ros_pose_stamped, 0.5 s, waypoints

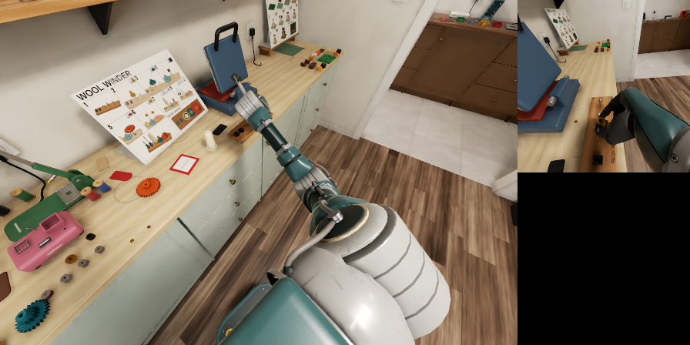R 648 -481 110, 68 -4 -74, -4 -100 1, 4, tips 15 32 124, 16 57 125, 7 45 63, -10 43 56, -22 42 51. Base. Camera 109 -54 574, 45 -40 -80, -66 -75 0
pose: {position: {x: 0.6484, y: -0.4810, z: 0.1101}, orientation: {x: 0.932, y: -0.015, z: 0.363, w: 0.013}}
gripper: {position: 0.0043}
thumb: {thumb_x: 0.0154, thumb_y: 0.0318, thumb_z: 0.1243}
index: {index_x: 0.0160, index_y: 0.0572, index_z: 0.1248}
middle: {middle_x: 0.0066, middle_y: 0.0451, middle_z: 0.0627}
ring: {ring_x: -0.0099, ring_y: 0.0426, ring_z: 0.0561}
little: {little_x: -0.0218, little_y: 0.0416, little_z: 0.0511}
base: {forward: 0.0000, left: 0.0000, turn_left: 0.000}

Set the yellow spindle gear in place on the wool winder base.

pose: {position: {x: 0.6646, y: -0.4789, z: 0.0883}, orientation: {x: 0.932, y: -0.017, z: 0.362, w: 0.007}}
gripper: {position: 0.0000}
thumb: {thumb_x: 0.0160, thumb_y: 0.0396, thumb_z: 0.1222}
index: {index_x: 0.0173, index_y: 0.0493, index_z: 0.1223}
middle: {middle_x: 0.0065, middle_y: 0.0446, middle_z: 0.0631}
ring: {ring_x: -0.0101, ring_y: 0.0422, ring_z: 0.0563}
little: {little_x: -0.0214, little_y: 0.0416, little_z: 0.0511}
base: {forward: 0.0001, left: 0.0002, turn_left: 0.000}
